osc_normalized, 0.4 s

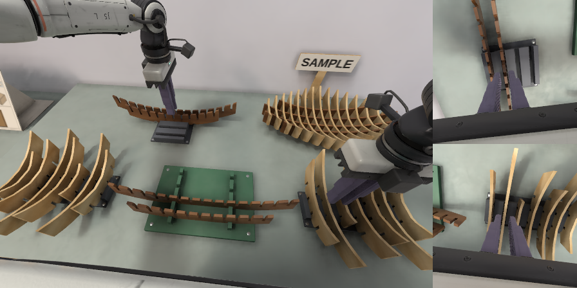R 325 -246 87, 0 0 -100, 0 -100 0, 17. L 592 197 78, 0 0 -100, -100 0 0, 17. Base. Camera 145 7 466, 62 6 -78, 9 -100 0

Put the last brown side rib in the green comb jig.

[0.000, 0.000, 0.000, 0.000, 0.000, 0.000, 0.74, 0.001, -0.001, -0.200, 0.000, 0.000, 0.000, 0.73, 0.000, 0.000, 0.000]
